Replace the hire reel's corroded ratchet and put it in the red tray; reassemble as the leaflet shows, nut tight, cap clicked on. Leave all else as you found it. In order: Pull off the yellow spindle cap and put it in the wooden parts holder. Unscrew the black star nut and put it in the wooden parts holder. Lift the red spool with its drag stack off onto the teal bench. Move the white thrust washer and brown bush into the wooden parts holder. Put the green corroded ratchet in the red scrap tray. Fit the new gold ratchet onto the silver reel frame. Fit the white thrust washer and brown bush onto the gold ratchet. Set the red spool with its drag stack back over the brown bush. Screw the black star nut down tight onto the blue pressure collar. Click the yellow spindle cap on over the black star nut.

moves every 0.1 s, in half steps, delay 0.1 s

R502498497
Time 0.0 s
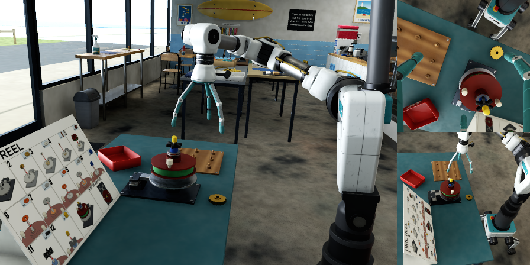C517 R509576537500600500470500405175t500404700i583548700m417548700e571518599

B505497500
B516491500
B529484500
B539478500
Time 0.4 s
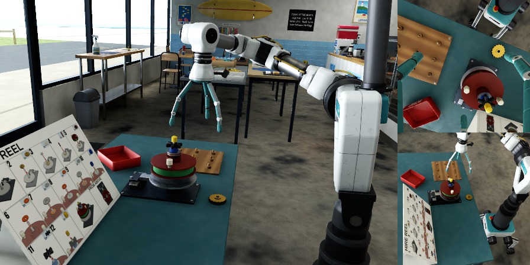C517 R506576539500600500470500405175t500404700i583548700m417548700e569518601

B542476499
B537479499
B526486500
B512494500
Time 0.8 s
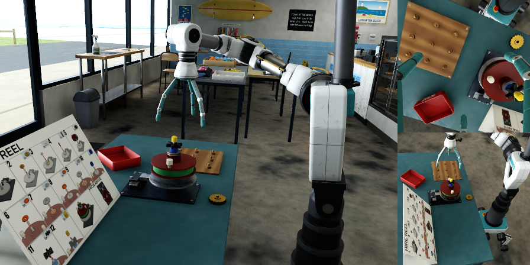C517 R493577556500600499469499405175t500404700i583548700m417548700e557518616

R501494484
hold
hold
hold
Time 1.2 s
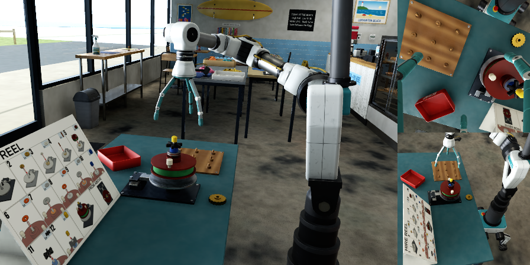C517 R492576555500600500470500405175t500404700i583548700m417548700e553518617

hold
hold
hold
hold
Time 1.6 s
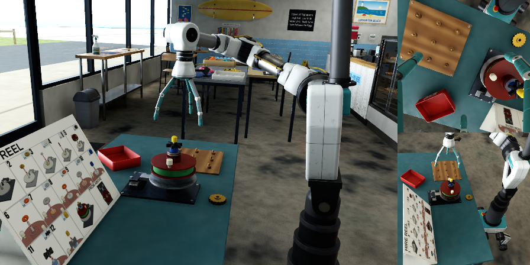C517 R492576556500600500469500405175t500404700i583548700m417548700e554518618

hold
R501482496500498500500
R501462491500494500500
R499436477502490501500
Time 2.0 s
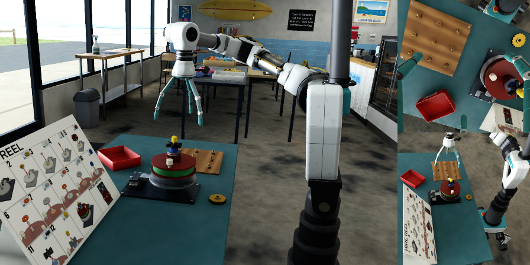C517 R492575556500600500470500405175t500404700i583548700m417548700e554518618

R497420459502488501500t500503500i498499500m502499500
R492422428500484500500t500508500i493496500m507496500
R490434400500482500500t500512500i490494500m510494500e460438435
R486456378500482500500t500511500i490495500m510495500e450440421
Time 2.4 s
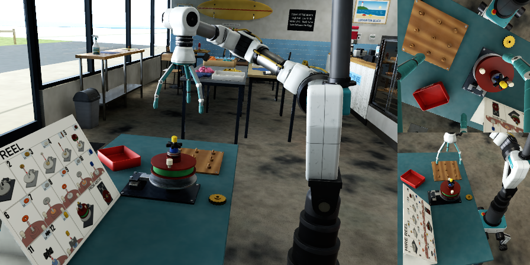C517 R491563548500600500478500403167t500410700i578545700m422545700e550512613

R484472369502482501500t500511500i491495500m509495500
R485492372500482500500t500511500i491495500m509495500
R485508385500484500500t500511500i491494500m509494500
R491520415500488500500t500511500i491494500m509494500
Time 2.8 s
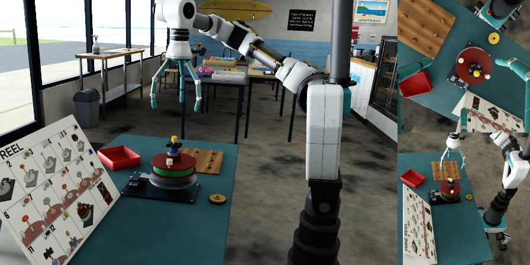C517 R488559526500600500489501401137t500426700i565538700m435538700e541503598

R496526446499490502500t500511500i491494500m509494500
R501520474t500511500i490495500m510495500
Rt500511500i490495500m510495500
R502502497t500511500i490495500m510495500
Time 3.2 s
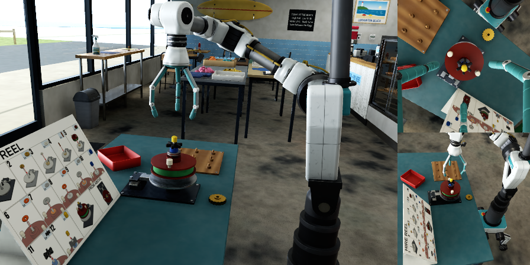C517 R487563517500600500494500400109t500440700i553531700m447531700e535504591

Rt500511500i490494500m510494500
Rt500512500i490494500m510494500
Rt500512500i490494500m510494500
Rt500510500i490494500m510494500
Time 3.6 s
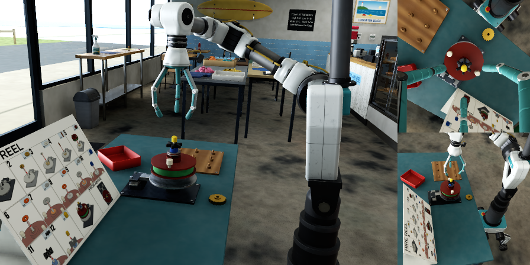C517 R487563517500600500494500400079t500456700i541524700m460524700e535504591

R502496497i496497500m504497500
R503496495i496497500m504497500
Rt500507498i492495498m508495498
Rt500501500i498499500m502499500
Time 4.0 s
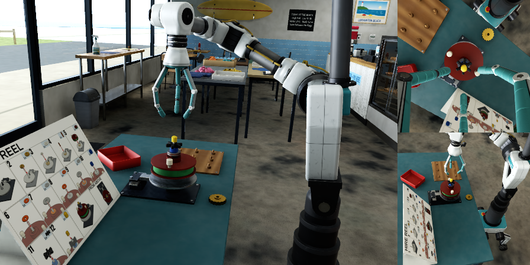C517 R487563517500600500494500400062t500463700i533519700m467519700e535504591

Rt500499500
hold
hold
R501510496t500506500i494497500m506497500
R501524496t500512500i489494500m511494500
